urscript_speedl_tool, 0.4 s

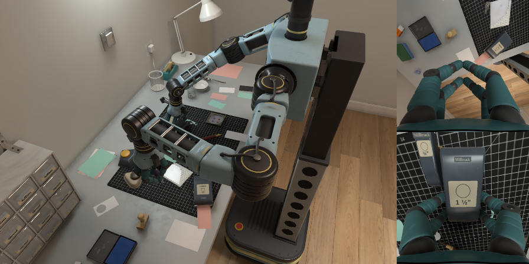R -152 959 1057, -7 100 5, 53 -1 85, 53, tips 19 -34 130, 19 35 131, -19 35 131, -19 -34 131. L -167 691 524, 0 100 0, 74 0 68, 0, tips 18 6 130, 19 -7 131, -19 -6 131, -19 7 131. Camera 1740, -3 70 72, 100 4 0

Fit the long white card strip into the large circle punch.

speedl(in_tool([-0.035, 0.009, -0.110, 0.00, 0.00, 0.00]), a=5) # right
rq_move(169) # right
set_thumb([0.000, 0.000, 0.000]) # right
set_index([0.000, 0.000, -0.003]) # right
set_middle([0.000, 0.000, 0.000]) # right
set_ring([0.000, 0.000, 0.000]) # right
speedl(in_tool([0.000, 0.000, 0.000, 0.00, 0.00, 0.00]), a=5) # left
rq_move(255) # left
set_thumb([0.000, 0.000, 0.000]) # left
set_index([0.000, 0.000, 0.000]) # left
set_middle([0.000, 0.000, 0.000]) # left
set_ring([0.000, 0.000, 0.000]) # left
